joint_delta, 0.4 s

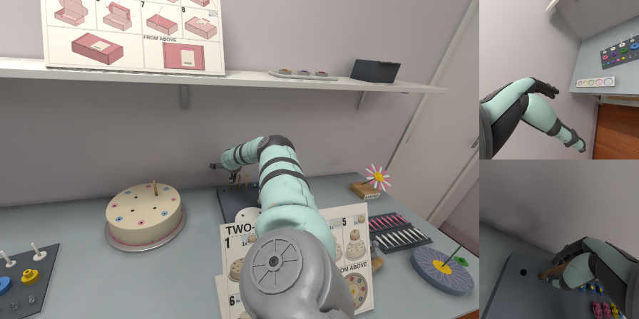R joints 63 90 -107 54 99 -39 82, 380 -779 83, 0 0 -100, 23 -97 0, 16, tips 13 26 104, 20 56 105, 6 53 105. L joints 15 131 17 98 147 -85 47, 408 364 508, 0 0 -100, -100 0 0, 81, tips 13 10 103, 18 -89 104, 3 -90 105. Torso joints 282. Base. Head -66 27. Camera 76 -85 617, 32 -81 -48, -91 -41 8

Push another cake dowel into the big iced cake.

R500500500500500500500489t499504500i500493500m500492500 B500500500 E501500
